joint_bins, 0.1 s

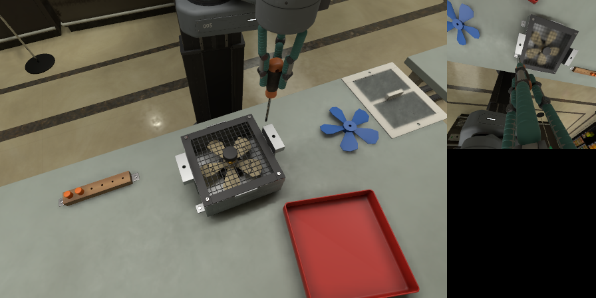R joints -48 53 1 123 -18 66 -92, 418 91 287, 0 0 -100, 93 -37 0, 31. Torso joints 871. Base. Camera 807 -63 687, -50 4 -86, 15 99 -4

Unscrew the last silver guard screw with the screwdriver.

126 131 133 121 128 130 169 43 128 128 128 128
